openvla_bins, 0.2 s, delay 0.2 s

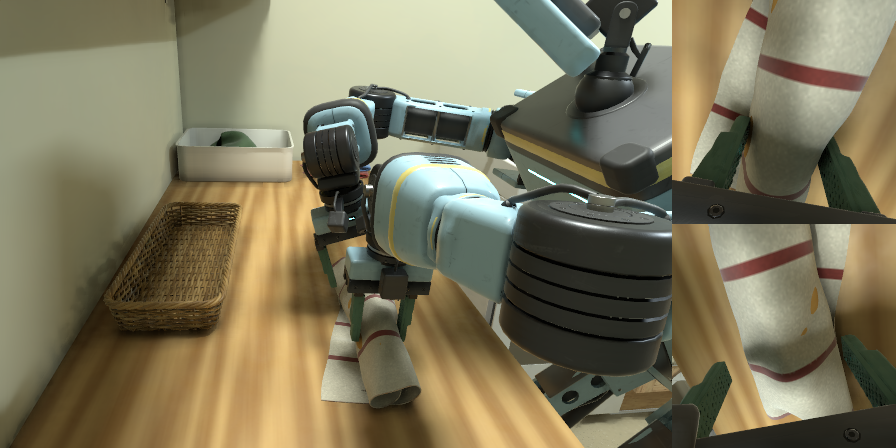R 43 77 779, 24 88 40, -96 26 -1, 92. L 60 153 671, -10 93 36, 99 5 15, 55. Base. Camera 429, 5 -93 -37

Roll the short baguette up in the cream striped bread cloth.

132 129 128 125 115 155 214 128 128 128 131 139 101 117 128 128 128
